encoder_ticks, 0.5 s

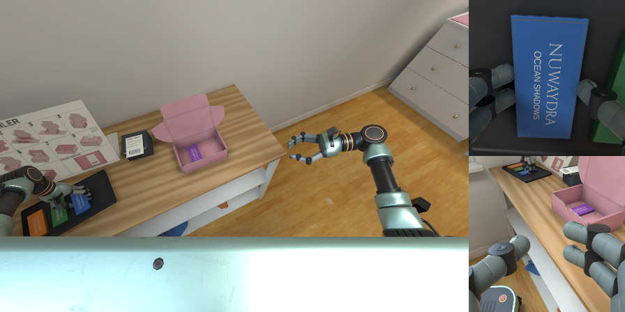R joints 7 32 88 106 -92 5, 450 -206 245, 0 96 -29, 100 0 0, 28, tips 0 -23 145, 12 22 146, -12 22 147. L joints -1 54 54 60 -68 -84, 335 666 21, 1 0 -100, -61 79 0, 51, tips 0 34 146, 12 -34 147, -12 -34 147. Torso joints 825. Base. Head 0 60. Camera 119 0 770, 50 0 -86, 0 -100 0
2125,2417,3053,3251,998,2103,28,0,-23,145,12,22,146,-12,22,147,2040,2658,2657,2730,1269,1097,51,0,34,146,12,-34,147,-12,-34,147,825,0,0,2048,2048,2727

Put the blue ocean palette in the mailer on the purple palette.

2125,2417,3054,3251,998,2103,28,0,-23,145,12,22,146,-12,21,147,1971,2725,2750,2795,1255,1157,35,0,24,144,12,-28,146,-12,-28,146,825,0,0,2048,2049,2727
